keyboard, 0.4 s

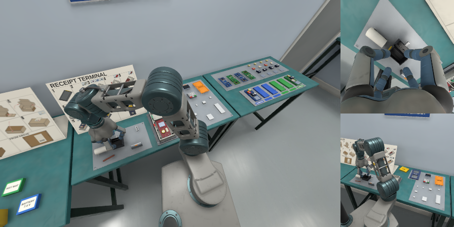R -290 562 250, 0 100 0, 94 0 35, 54, tips 0 -37 157, 37 0 157, 0 36 157, -36 0 157. Base. Camera 637, 0 81 59, 100 0 0

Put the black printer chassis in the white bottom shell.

> x5 thumb 0 2 0 index -2 0 0 middle 0 -2 -1 ring 2 0 0
